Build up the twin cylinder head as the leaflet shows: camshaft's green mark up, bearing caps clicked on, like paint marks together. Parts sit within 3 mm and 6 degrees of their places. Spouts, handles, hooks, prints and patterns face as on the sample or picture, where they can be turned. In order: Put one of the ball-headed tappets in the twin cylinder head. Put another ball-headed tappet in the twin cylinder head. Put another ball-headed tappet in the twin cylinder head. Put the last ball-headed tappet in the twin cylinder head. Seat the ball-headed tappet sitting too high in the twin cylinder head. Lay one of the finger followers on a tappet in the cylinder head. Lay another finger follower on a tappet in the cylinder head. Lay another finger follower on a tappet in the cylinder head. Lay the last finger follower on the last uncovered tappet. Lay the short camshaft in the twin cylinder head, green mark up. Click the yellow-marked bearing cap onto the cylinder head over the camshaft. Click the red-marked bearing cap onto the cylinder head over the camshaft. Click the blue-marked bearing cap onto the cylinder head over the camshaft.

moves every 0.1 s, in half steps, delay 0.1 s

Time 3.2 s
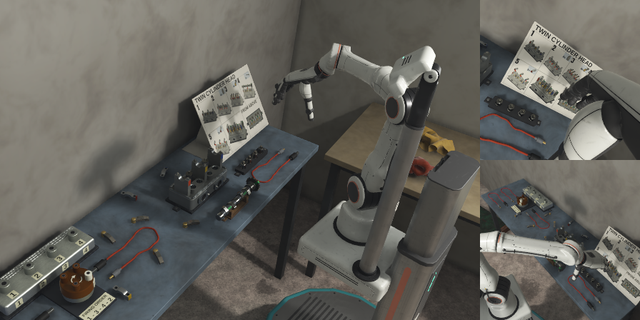C536 R572758696500600500424500564136t521485675i530648677m506649678r482650673l460647646e633684581

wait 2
Ri501500500m501500500r500485502l500497502
Ri503500500m502500500r501441491l502469509
Ri503500500m503500500r502417458l509424494
Rr503431425l510415454
Rr502469435l506447436
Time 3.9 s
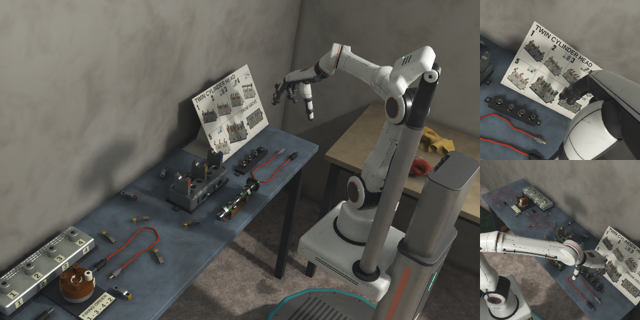C536 R572758696500600500424500564136t521485675i533648677m508649678r484572645l466587649e633684581

Rl501487452
Rr501500492l500501479
Ri501498501r501501497l501501493
R494514504t500506501i501491501m500494500l501500496
R485538512500496500500t500511502i500486501m500488500
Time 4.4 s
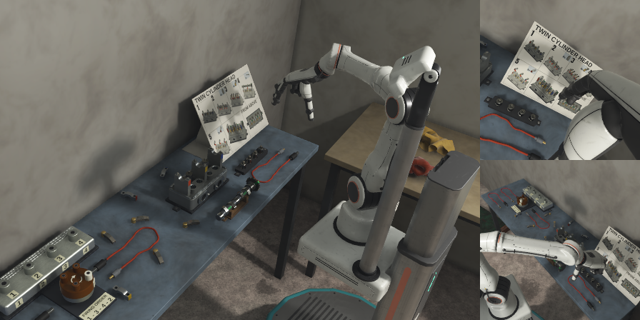C536 R572758696500600500424500564136t521484675i534647678m509649678r486557594l470555587e633684581

R476562521500494500500t500512501i500488500m500488500
R470576525500494500500t500513500i500490499m500488500
R467582529500494500500t500510500i500489500m500488500
R467582529502494501500t500511500i500488500m500488500
R467582529501494503500t500512500i500487500m500488500
